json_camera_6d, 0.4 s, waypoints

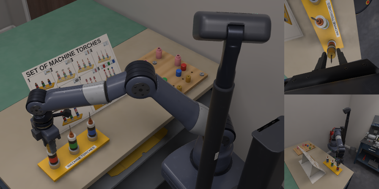R -335 189 1301, -1 74 68, 69 49 -53, 35. Base. Camera 1147, 0 -74 -67
{"arm": {"position": [-0.335, 0.189, 1.301], "rotation": [0.721, -0.464, 0.515, 0.693, 0.494, -0.525], "gripper": 0.035}, "base": [0.000, 0.000, 0.000]}

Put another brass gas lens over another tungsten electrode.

{"arm": {"position": [-0.316, 0.142, 1.275], "rotation": [0.709, -0.473, 0.523, 0.706, 0.485, -0.517], "gripper": 0.038}, "base": [0.000, 0.000, 0.000]}
